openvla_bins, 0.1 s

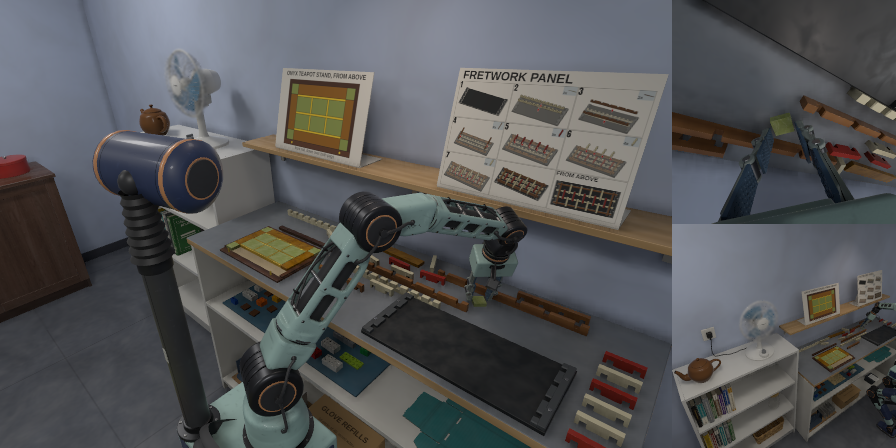R 392 190 1114, 6 66 75, -100 2 6, 40. Base. Camera 694, -4 -90 -43

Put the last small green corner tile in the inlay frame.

128 128 128 126 127 127 40 128 128 128
